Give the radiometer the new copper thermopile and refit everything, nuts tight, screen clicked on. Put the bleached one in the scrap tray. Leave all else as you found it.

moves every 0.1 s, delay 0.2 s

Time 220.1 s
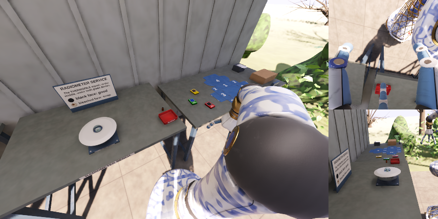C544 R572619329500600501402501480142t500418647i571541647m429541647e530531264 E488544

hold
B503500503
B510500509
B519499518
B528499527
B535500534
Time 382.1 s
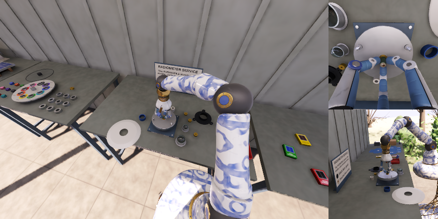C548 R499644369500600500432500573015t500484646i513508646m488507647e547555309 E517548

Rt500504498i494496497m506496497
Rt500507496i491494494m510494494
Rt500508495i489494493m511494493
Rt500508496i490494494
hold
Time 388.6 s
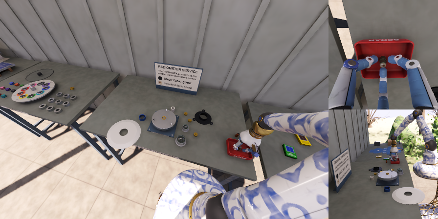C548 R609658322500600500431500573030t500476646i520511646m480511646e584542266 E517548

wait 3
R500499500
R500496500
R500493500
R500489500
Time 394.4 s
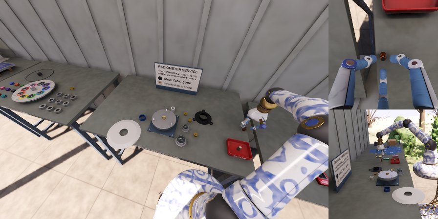C548 R633652355500600500432500573036t500474646i522513646m477513646e599562286 E517548

R500512500t500504500i497498500m504498500
R500508500t500504500i497498500m504498500
R500504500t500504500i497498500m504498500
Rt500504500i497498500m504498500
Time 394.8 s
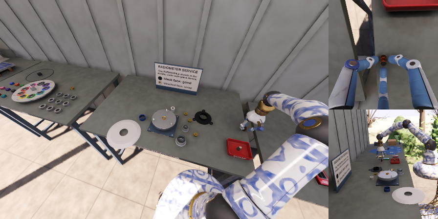C548 R633658355500600500432500573026t500479646i519511646m482511646e601564287 E517548

R500500500t500504500i496498500m504498500
Rt500504500m504498500
Rt500504500i496498500m504497500
Rt500504500i496498500m504497500
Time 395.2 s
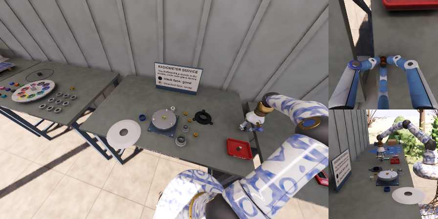C548 R633659355500600500432500573017t500484646i515509646m486508646e601564287 E517548

Rt500499500i496498500m500499500
R500498500t500502498i497498498m504497497
R500496500t500506497i493496496m508495495
R500492500
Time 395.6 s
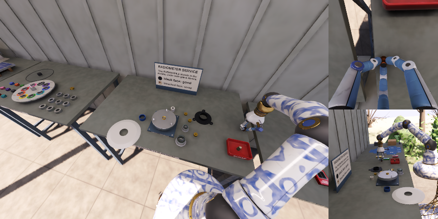C548 R633659355500600500432500573012t500487647i513508647m488507647e601564287 E517548

R498488500
R488480501e494490494
R474473502
R459472504
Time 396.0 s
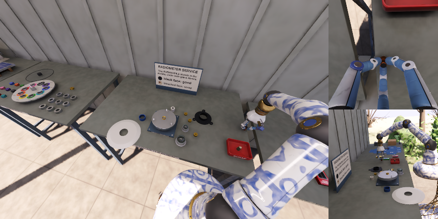C548 R633656355500600500432500573011t500487646i512507646m489507646e600563286 E517548

R447477506
R442483506t500506497i493495496m509495496
R441486506t500507497i492495495m510495495
R440489506t500508496i491494494m511494494
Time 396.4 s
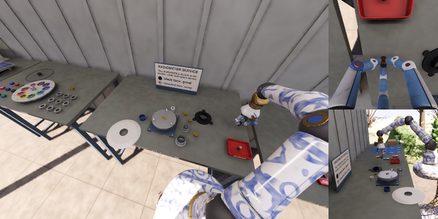C548 R616645357501600500432500573011t500487646i512507646m489507646e592554284 E517548

R439491506m510494494
R439492506t500507497i493496496m508495495
R439492506i491495496m509494495
R439494506t500508496i491495495m510494494e481495506
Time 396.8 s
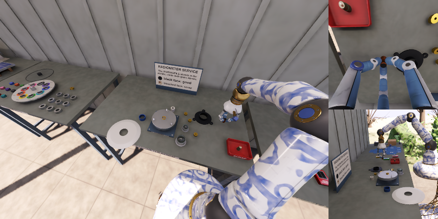C548 R590640359500600500431500573010t500487646i512507646m489507646e580546285 E517548

R438495506t500506497i492495496m508495496e483497508
R441496507i493496496m507495496
R440497507t500505498i494496497
R440498506500500500500
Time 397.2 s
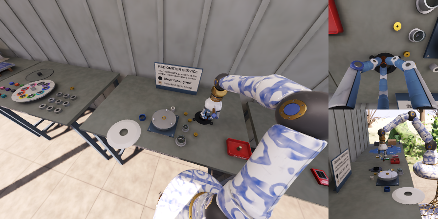C548 R563637362500600500432500573010t500487646i512507646m489507646e571544287 E517548

R440498506
R439499506m507496496
R439501507
R439502507
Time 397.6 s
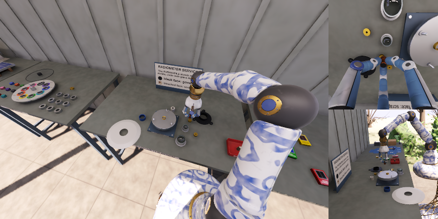C548 R537637365501600500432501573011t500487646i512507646m489506646e561544293 E517548

R441504506
R448507505
R460510504t500507497i493496496m507495496e483514516
R477508502t500508496i491496495m508494495e491509510
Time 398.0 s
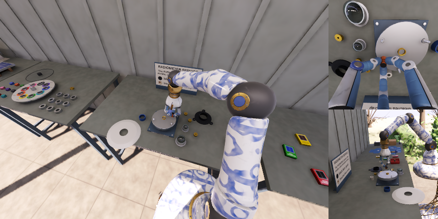C548 R510638368500600499432501573011t500487646i512507646m489507646e550549302 E517548

R493503501t500507497i493496496m507495496e498503503
Rt500506497i494497497m506496497
R501500500
hold
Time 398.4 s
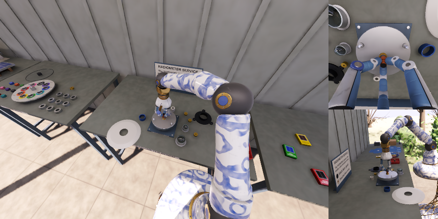C548 R499640369500600500432500573010t500487646i512507646m489506646e545553307 E517548

hold
hold
R501501499
R501502499
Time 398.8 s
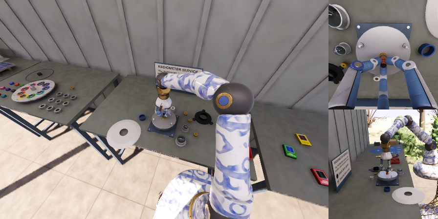C548 R499641369500600500432500573011t500487646i512507646m489507646e546553307 E517548

R501503499
R501504500
R500505500
R500505500
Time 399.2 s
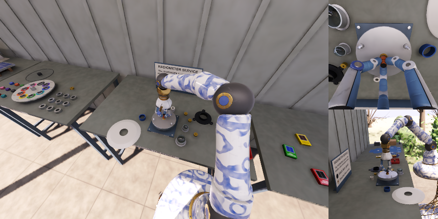C548 R500642369500600500432500573011t500487646i512507646m489507646e546553307 E517548

R500505500
R500504500
R500502500
hold
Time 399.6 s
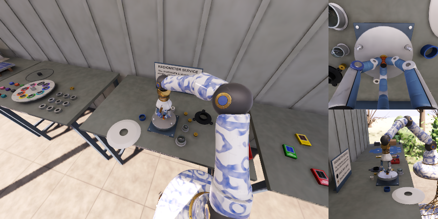C548 R499644369500600500432500573011t500487646i512507646m489507646e546554308 E517548

R501501500
hold
Rt500504498i495497498m506496497
Rt500501499i498499499m502499499
Rt500499500i501500500m499500500
Rt500499500i501501500m499501500
Rt500498500i502501500m498501500
R500500500t500497500i502501500m498501500
Rt500494500i505503500m494503500
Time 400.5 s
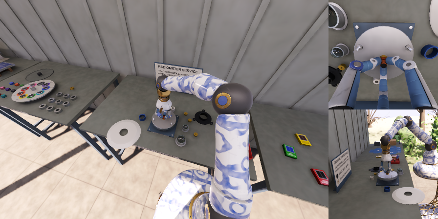C548 R500644369500600500432500573013t500486646i513508646m488507647e546554308 E517548

Rt500489500i510506500m490506500
Rt500484500i514508500m486508500
Rt500486500i512507500m487507500
hold
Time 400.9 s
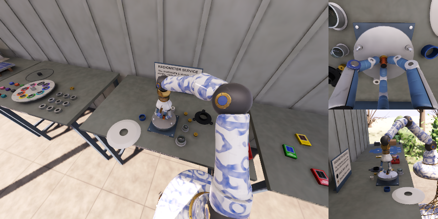C548 R500644369500600500432500573024t500480646i518511646m483510647e546554308 E517548

hold
hold
hold
hold
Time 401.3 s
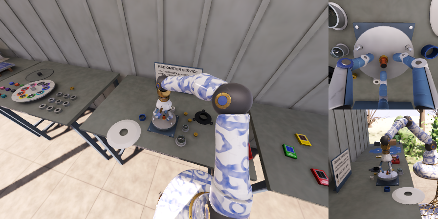C548 R500644369500600500432500573052t500466646i529517646m471517647e546554308 E517548

R500497500
R500493500
R500488500
R501485502
R507485513
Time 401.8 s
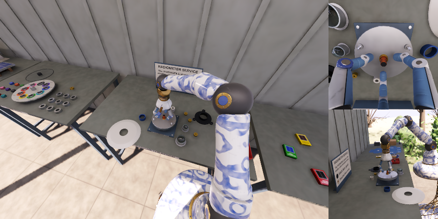C548 R500642369500600500432500573053t500466646i530517646m470517647e546553308 E517548

R514489526
R520498538
R524506545
R524515546
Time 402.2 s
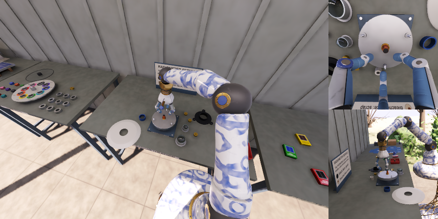C548 R504637377500600500432500573053t500466646i530517646m470517647e546555309 E517548

R523522543
R517526533
R512527522
R506523512
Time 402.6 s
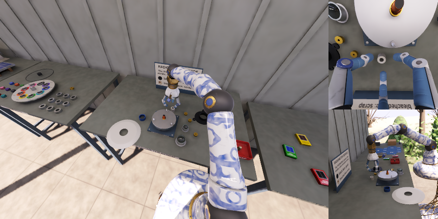C548 R514644395499600499432501573053t500466646i530517646m470517647e546569320 E517548

R502517505
R500508501
R500502500
hold
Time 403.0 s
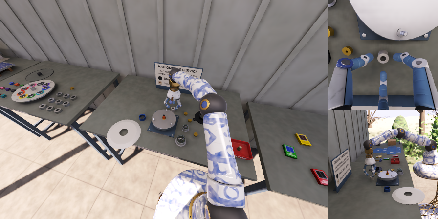C548 R516653400500600499432500573053t500466646i530517646m470517647e545578325 E517548

hold
R500506499t500502500i498499500m502499500
R500513498t500504500i497498500m504498500
R500514499
R500511500t500504500i497498500m504498500
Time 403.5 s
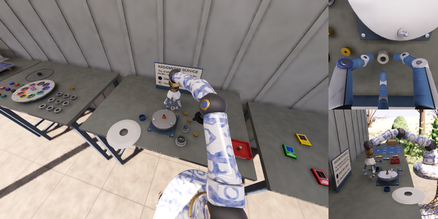C548 R516654400500600500432500573052t500466646i530517646m470517647e545578325 E517548

R500507500t500504500i497498500m504497500
R500505500i497498500m504497500
Rt500504500i497498500m504497500
Rt500504500i497498500m504498500
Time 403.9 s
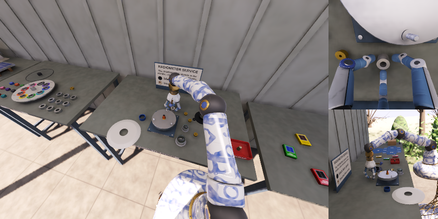C548 R516659400500600500432500573043t500471646i526515646m475515647e546579326 E517548

Ri497498500m504498500
Rt500504501i497498501m504498500
R500498499t500504501i497498501m504498500
R500495499t500504500i496498500m505498500
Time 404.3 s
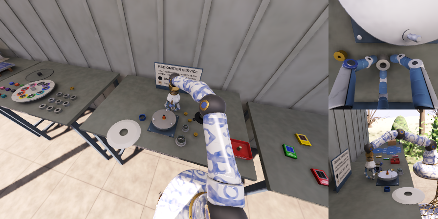C548 R516660400500600500432500573034t500476646i523513646m479512647e546579326 E517548

R500492500i495497500m502499500
R499487499t500503498i496498498m503498498
R497474495t500506497i492496496m507495496e502488494
R494462489t500509496i488493494m512493494e503479489
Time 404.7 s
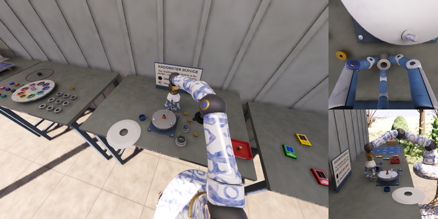C548 R516658400500600500432500573028t500479647i521512647m482511647e546579326 E517548

R488459476t500508497i490494495m510494495e502468482
R480462464m511494495e502462475
R475469454t500508497i490494495
R473479450t500509497i489494495m512494495
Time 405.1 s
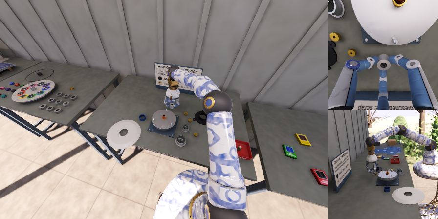C548 R514646396500600500432500573026t500480646i519511646m482510646e546570321 E517548

R476493454
R481503463
R489505479
R496502493
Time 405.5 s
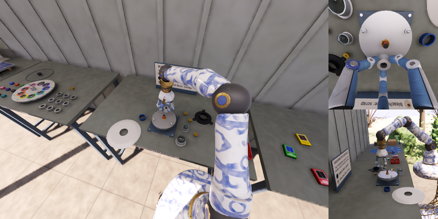C548 R502635375500600501431499573026t500480646i519511646m482510647e546554308 E517548

hold
hold
R500500500
hold
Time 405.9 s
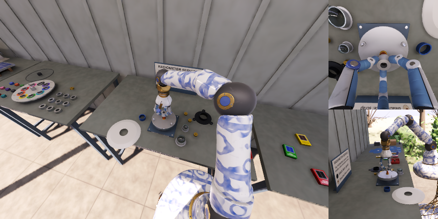C548 R499636369500600500432500573026t500480647i519511646m482510647e545551306 E517548

hold
R501501500
R501502500
R501503500
R501504500
R501505500
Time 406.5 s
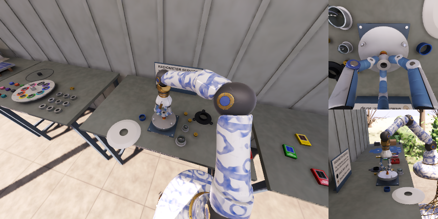C548 R499637369500600500432500573026t500480647i519511646m482510647e546552306 E517548

R500506500
R500506500
R500505500
R500505500
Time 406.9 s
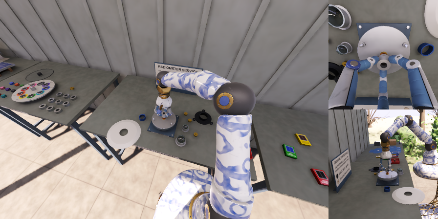C548 R500639369500600500432500573026t500480647i519511646m482510647e546552306 E517548

R500505500
R500505500
R500505500
R500505500
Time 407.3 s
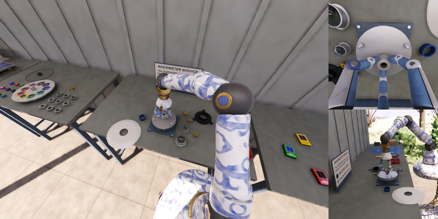C548 R500641369500600500432500573026t500480647i519511646m482510647e546553307 E517548

R500505500
R500505500
R500505500
R500503500
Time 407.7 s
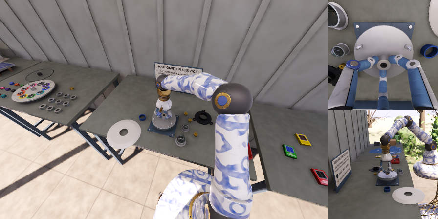C548 R500644369500600500432500573026t500480647i519511646m482510647e545554308 E517548

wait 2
Rt500504498i495497498m506497497
Rt500501500i499500500m501500500
Rt500499500i501500500m499500500
Rt500498500i501501500m498501500
Rt500498500i502501500m498501500
Rt500497500i502501500m498502500
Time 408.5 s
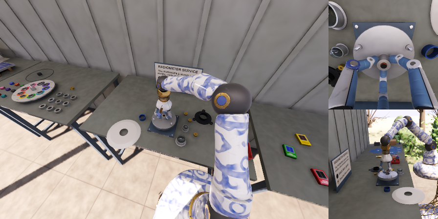C548 R500645369500600500432500573029t500479647i521512647m481510647e545554308 E517548

Rt500492500i507504500m492505500
Rt500487500i511507500m488507500
Rt500487500i511506500m488507500
Ri506504500
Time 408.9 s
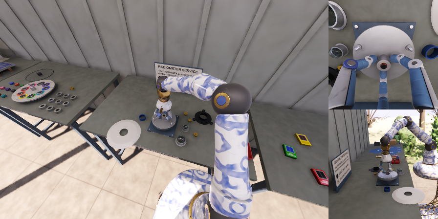C548 R500645369500600500432500573039t500473647i524514647m477513647e545554308 E517548

hold
hold
hold
hold
R500498499
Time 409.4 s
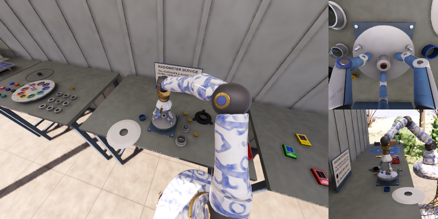C548 R500645369500600500432500573060t500462647i532519647m467519647e545554308 E517548

R500495499
R500489500
R500483500
R508482497
R522485493
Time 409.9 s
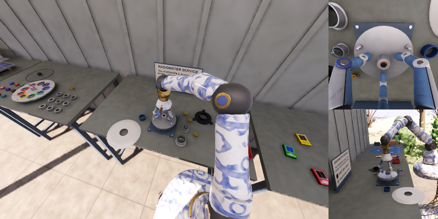C548 R500643369500600500432500573060t500462647i532519647m467519647e545553307 E517548

R536491489
R546498486e524485479
R550506484e525487478
R551513483
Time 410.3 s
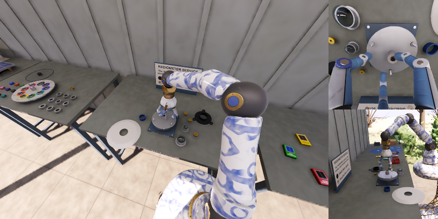C548 R508637366500600500432500573060t500462647i532519647m467519647e550548301 E517548

R544518485
R533522489
R521522494
R511518497
